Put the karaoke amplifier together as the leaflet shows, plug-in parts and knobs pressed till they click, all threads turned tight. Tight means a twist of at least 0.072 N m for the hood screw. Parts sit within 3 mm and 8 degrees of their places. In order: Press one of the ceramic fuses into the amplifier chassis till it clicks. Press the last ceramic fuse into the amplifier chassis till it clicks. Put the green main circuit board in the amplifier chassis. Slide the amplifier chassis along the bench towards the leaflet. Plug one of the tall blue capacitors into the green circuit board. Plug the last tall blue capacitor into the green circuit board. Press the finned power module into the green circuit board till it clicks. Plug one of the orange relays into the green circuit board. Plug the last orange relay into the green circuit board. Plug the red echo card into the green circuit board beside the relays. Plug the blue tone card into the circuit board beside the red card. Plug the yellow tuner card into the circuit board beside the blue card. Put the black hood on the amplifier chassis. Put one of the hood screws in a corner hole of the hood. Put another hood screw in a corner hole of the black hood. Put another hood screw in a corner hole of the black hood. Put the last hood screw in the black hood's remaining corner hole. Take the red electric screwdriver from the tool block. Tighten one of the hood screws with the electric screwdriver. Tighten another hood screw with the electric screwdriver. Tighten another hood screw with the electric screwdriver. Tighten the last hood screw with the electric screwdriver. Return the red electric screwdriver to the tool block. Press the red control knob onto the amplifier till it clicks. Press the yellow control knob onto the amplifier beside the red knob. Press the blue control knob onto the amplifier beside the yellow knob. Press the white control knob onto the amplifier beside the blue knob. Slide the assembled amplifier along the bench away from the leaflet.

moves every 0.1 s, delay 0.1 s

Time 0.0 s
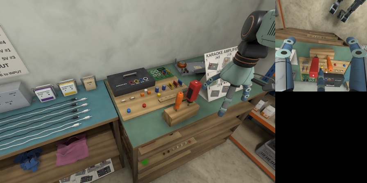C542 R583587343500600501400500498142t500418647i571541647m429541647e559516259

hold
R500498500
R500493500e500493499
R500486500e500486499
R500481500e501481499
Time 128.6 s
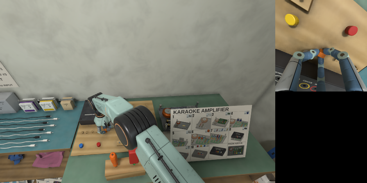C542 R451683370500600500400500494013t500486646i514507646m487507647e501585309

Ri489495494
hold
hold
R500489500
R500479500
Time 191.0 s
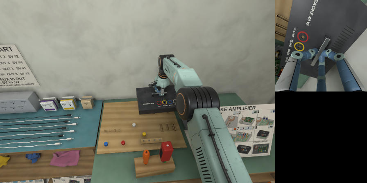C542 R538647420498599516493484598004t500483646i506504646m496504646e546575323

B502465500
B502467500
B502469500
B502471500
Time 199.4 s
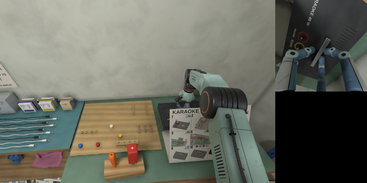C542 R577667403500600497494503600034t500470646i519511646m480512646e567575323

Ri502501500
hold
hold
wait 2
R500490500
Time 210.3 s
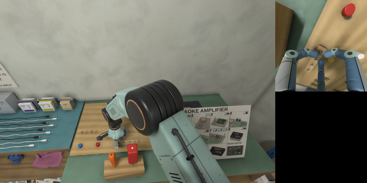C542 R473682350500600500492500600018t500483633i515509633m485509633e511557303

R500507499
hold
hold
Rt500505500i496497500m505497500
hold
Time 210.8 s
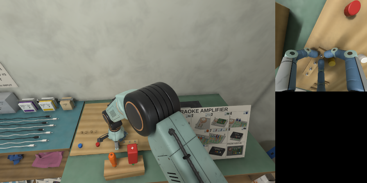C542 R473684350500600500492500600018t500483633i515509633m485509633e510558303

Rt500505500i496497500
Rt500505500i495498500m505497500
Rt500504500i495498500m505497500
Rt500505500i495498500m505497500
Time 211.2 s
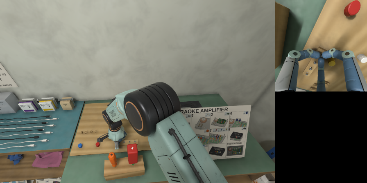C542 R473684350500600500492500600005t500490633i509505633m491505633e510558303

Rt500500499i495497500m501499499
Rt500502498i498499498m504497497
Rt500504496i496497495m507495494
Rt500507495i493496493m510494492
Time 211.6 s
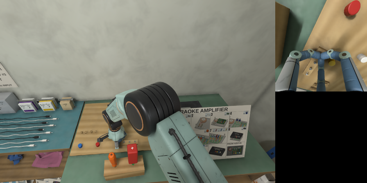C542 R473684350500600500492500600001t500490633i506504633m492505634e510558303

Rm510494491
Rt500507496m510494492
R499496501m510494492
R499491501
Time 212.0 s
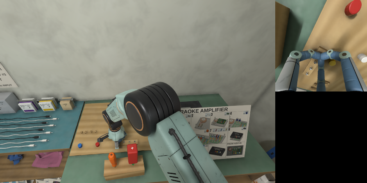C542 R473684350500600500492500600000t500493632i505503631m493503632e511558303

R500488500t500506496i493496494
R503488502
R509485510
R517481520499500500500
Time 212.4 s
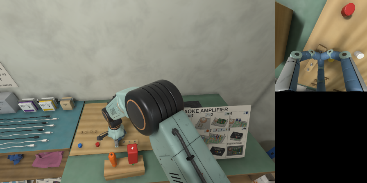C541 R474679351500600500492500600000t500493632i505503631m494503632e513554302

R529481530
R539482537499501500500
R547484537498501500500t500502499i497499498m504498497
R552487534t500501500i499499500m503499499
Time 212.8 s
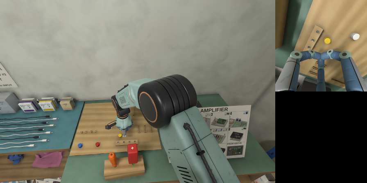C542 R490670367500600498493502600000t500493632i506503631m494503632e523554307

R556489528499500499500t500500499i499500499m502499498
R559491522499501499500t500501499
R562492515499501500500m503498498
R563494508498501500500m503498498
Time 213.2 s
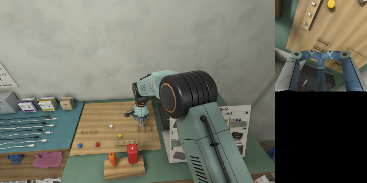C542 R516665377499600496494504600000t500492632i506504631m493504632e537552311

R561495501
R556496496499500499500
R545497493
R531499494499500499500
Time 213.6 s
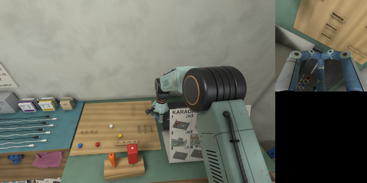C542 R541664376500600495494505600000t500492632i506504631m493504633e548549310

R516505496
R506511499i498499499
R501508500t500502499
R500502500
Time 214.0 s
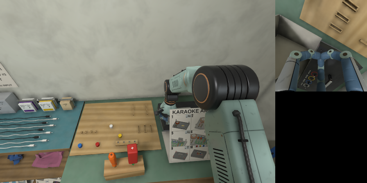C542 R545667375500600494494506600000t500492632i506504631m493504633e550550311

hold
hold
R497496501
R492493502
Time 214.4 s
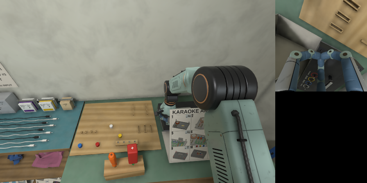C542 R545666375500600494494506600000t500492632i506504631m493504633e550549311

R480496504501501500500t500499500i500501500m501500499
R466500506t500494501i505504501m496503500
R452502506501501500500t500491501i508505501m492505500
R441503504501502500500i508505501
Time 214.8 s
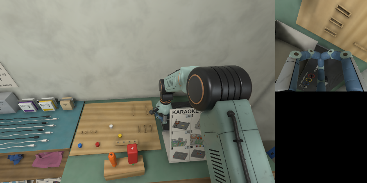C542 R530665377500600495496505600009t500487633i510507632m490506632e543551311

R438505497501502500500t500496500i505502501
R437506491502502500500
R438507483502502501500i501500500
R441507476502502501500
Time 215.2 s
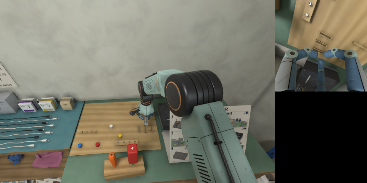C542 R506667375501600497499503600018t500483633i515509633m485509633e529554310

R446508470502502500500
R449509465
R455511463501502501500
R463513464
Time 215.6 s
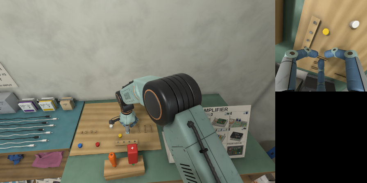C542 R483671361501600499501501600019t500483633i515509633m485509633e517553304

R475513473501501501500
R486512483
R494507492
R499503498
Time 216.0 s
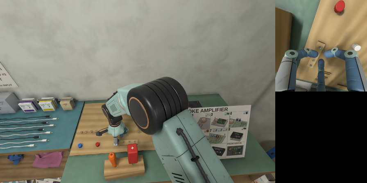C541 R473676350500600500503500600019t500482633i515509633m485509633e512553301

hold
hold
R499510500
R499520500
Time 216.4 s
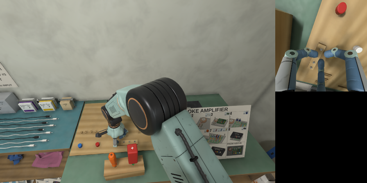C542 R473677350500600500503500600019t500483633i515509633m485509633e512555302

R499520500
R500514500
hold
R500502500
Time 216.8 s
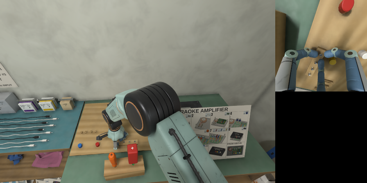C542 R473685350500600500503500600019t500483633i515509633m485509633e510559304

hold
Rt500505500i496497500m504497500
hold
Rt500505500i496497500m505497500
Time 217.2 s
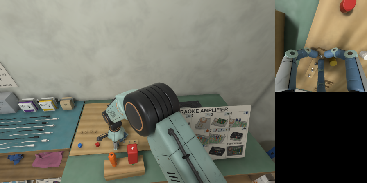C542 R473685350500600500503500600015t500485633i514508633m487508633e510559304

Rt500505500i495498500m505498500
Rt500505500i495498500m505498500
Rt500505500i495498500m505497500
Rt500499500i495497500m500500499
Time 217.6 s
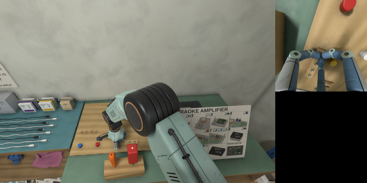C542 R473685350500600500503500600004t500490633i508505633m491505634e510559304

Rt500502498i498498498m503498497
R500501500t500504496i495497495m506496494
Ri496498496m506497496
Ri495497496m506496496
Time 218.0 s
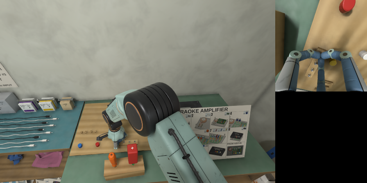C542 R473685350500600500503500600003t500490633i508504633m491506633e510559304

Rt500505497i494497495m507495495
hold
hold
R500496500
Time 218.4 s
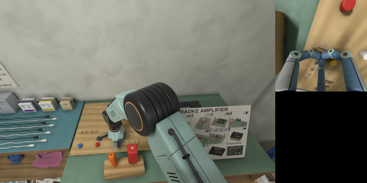C542 R473685350500600500503500600003t500490633i508504633m491506633e510559304

R500491500
R500489501
R502488502
R509484510
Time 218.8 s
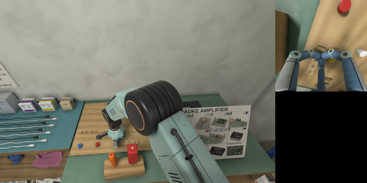C542 R473680351500600500503500600003t500490633i508504633m491506633e511556302

R517480519499500500500
R529479530
R539481537499501500500
R548484537
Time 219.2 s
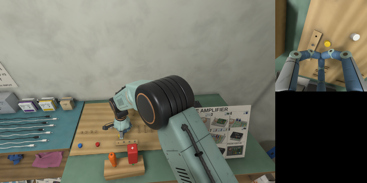C542 R485672363500600499503501600003t500490633i508504633m492506633e520553306

R554487534499500499500
R556489527499500499500t500506496i493497494m507494494
R559490522499501500500t500505497m506494495
R561492514499501500500
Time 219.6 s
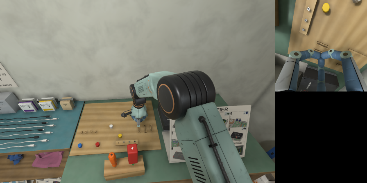C542 R513666376499600497504503600000t500492632i506504631m493504632e533553310

R563493507t500505497i495497496m507496495
R562494500499500499500i494496496m508496495
R557495496499501499500t500506496i493496495m509495494
R545497494
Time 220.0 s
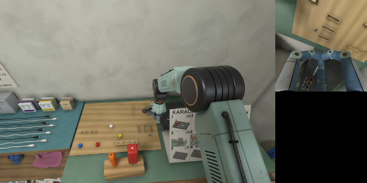C542 R536664376500600496505504600000t500492632i505504631m493504632e546548310

R531500494i493496495
R516506496
R506510499t500502499i498498499m504498498
R501507500i499499500m503499499
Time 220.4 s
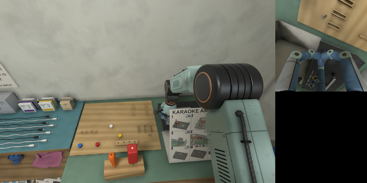C542 R546666375500600496505504600000t500492632i506503632m493504632e551548310

Ri499499499
R500500499t500502499
hold
R500500500
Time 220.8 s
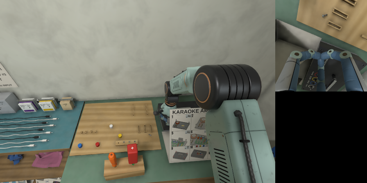C542 R545666375500600496505504600000t500492632i506504632m493504633e551548310

R498497502499499500500m503498498
R494495505500497500500
R486498510501492500500t500499499i501500499m500500498
R478504514501486501500t500494500i506503500m495503500
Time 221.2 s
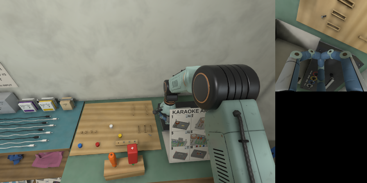C541 R542665377500600496499504600000t500492632i507504632m493504632e549549311

R470509513501480501500t500491500i509505500m492505500
R467511508501476501500t500492501i508505501
R469513498501474501500i505503501
R473515487502475501500t500498500
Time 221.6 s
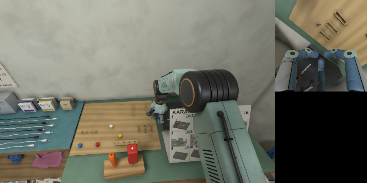C542 R529670380500600497466503594018t500483633i515509632m486508632e542554313

R477515476502476501500
R482514470501479501500
R488513474501485500500
R493510484501491500500
